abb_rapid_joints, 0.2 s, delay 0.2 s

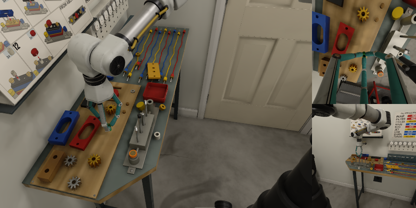R joints 80 33 -102 97 79 -73 -104, 588 -119 75, 1 0 -100, -98 18 -1, 8, tips 0 -11 198, 10 5 199, -8 5 199. Torso joints 504. Base. Camera 314 303 663, 17 -67 -72, -98 -21 -3
MoveAbsJ [80.4,33.4,-102.3,96.9,78.8,-73.4,-103.7], vmax, fine, tool0;
g_MoveTo 8.0;
Set_thumb [0.0,-10.8,198.4];
Set_index [9.8,5.3,199.1];
Set_middle [-7.9,5.0,199.3];
Set_torso [504.4];
Set_base [0.0,0.0,0.0];

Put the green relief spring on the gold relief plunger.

MoveAbsJ [83.8,51.5,-101.9,112.9,79.6,-75.7,-106.6], vmax, fine, tool0;
g_MoveTo 0.0;
Set_thumb [0.0,0.0,194.4];
Set_index [-5.4,-3.0,192.7];
Set_middle [7.8,-4.4,192.0];
Set_torso [503.1];
Set_base [0.0,0.1,0.0];
